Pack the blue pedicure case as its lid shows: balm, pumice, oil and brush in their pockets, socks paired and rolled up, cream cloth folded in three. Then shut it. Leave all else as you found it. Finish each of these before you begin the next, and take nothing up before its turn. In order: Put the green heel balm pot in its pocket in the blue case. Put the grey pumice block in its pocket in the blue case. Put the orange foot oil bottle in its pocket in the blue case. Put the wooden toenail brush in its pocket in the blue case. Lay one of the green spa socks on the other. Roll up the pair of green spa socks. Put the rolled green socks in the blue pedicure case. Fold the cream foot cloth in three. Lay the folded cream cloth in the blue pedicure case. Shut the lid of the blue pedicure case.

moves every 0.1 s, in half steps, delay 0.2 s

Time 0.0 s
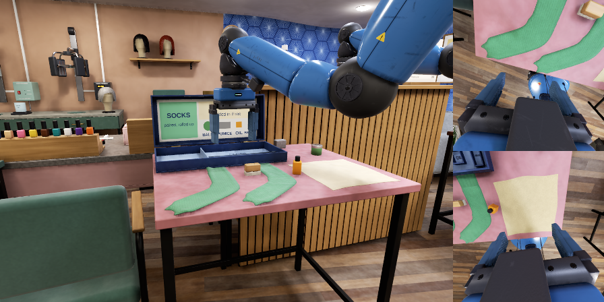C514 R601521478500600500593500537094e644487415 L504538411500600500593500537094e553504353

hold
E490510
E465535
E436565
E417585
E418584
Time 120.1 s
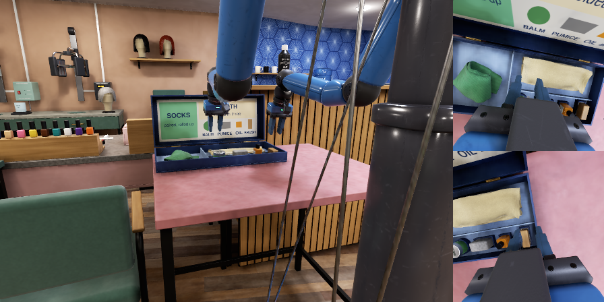C514 R552552522491595529596500528030e596507436 L486547521492592537596497528029e503501420

R571490415494500498500 L504486500502500502500
R571492415
R564492421496500498500
R540494451
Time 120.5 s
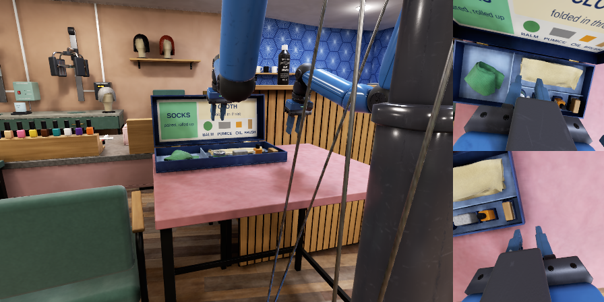C514 R568549503492596525596500528030e607513419 L488537520488591539596500528029e505502419

R513498483
R502502500498500500500
R500502502
hold
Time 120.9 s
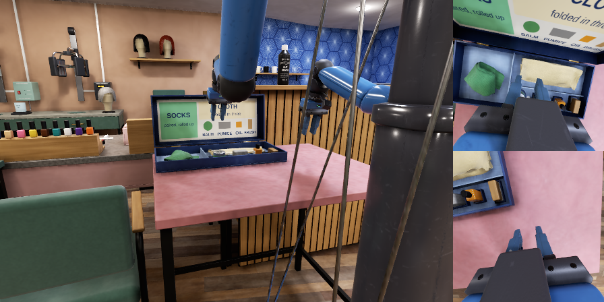C514 R577547492493597524596500528030e612514408 L488537520488591539596500528029e505502419

hold
L494456522500500500540
L488414545502500500540
L485400557504500500540
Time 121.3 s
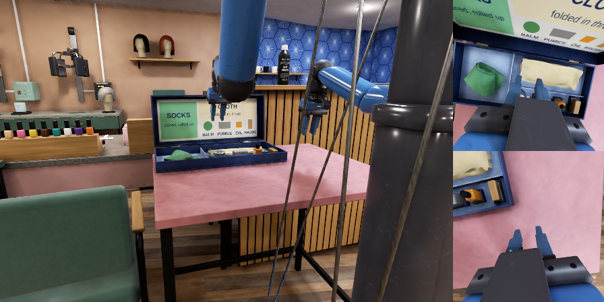C514 R577548492493597523596500528030e612514409 L488537520488591539596500528029e505502419

L486406555502500500540
L484404555502500500539
L484410555
L484436557502500500500
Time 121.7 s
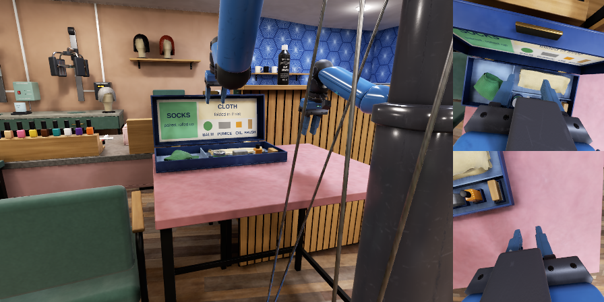C514 R577548492493597523596500528030e612514409 L485518531488591541596500528064e503492433

L483466559
L486502553
L489526543
L492536529
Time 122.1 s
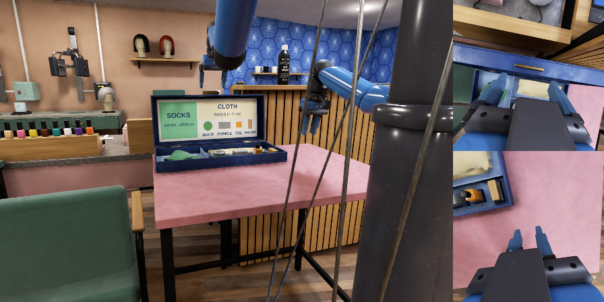C514 R577548492493597523596500528030e612514409 L482504544488590542596500528088e500479445

L495532518
L498518506
L498506500
hold
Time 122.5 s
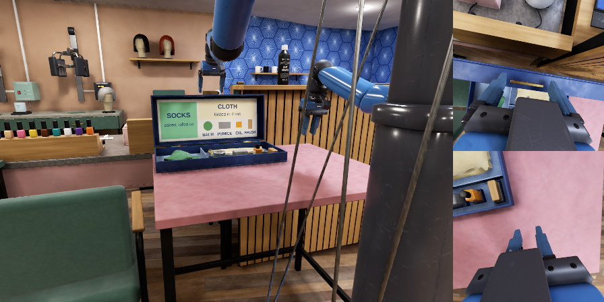C514 R577548492493597523596500528030e612514409 L480510551488590542596500528088e499473449

hold
L500500500500500500473
hold
hold
hold
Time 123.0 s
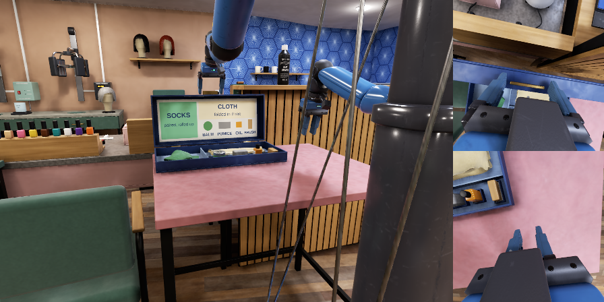C514 R577548492493597523596500528030e612514409 L479511551488590542596500528088e499473449

hold
hold
L504498496502500500500
L510498479504500502500
